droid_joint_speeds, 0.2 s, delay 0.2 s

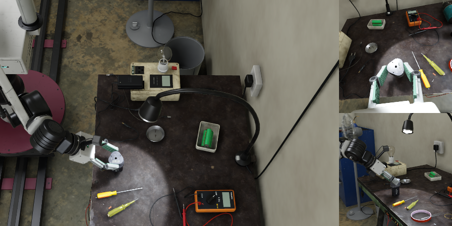R joints -35 43 153 40 68 -66, 512 515 84, -4 70 -71, 100 5 0, 46. Torso joints 274. Base. Camera 1056 590 1345, -49 8 -87, 4 100 7

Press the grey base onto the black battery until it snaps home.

[0.01, 0.04, 0.02, 0.01, 0.03, -0.04, 0.49, 0.000, 0.000, 0.000, 0.00]
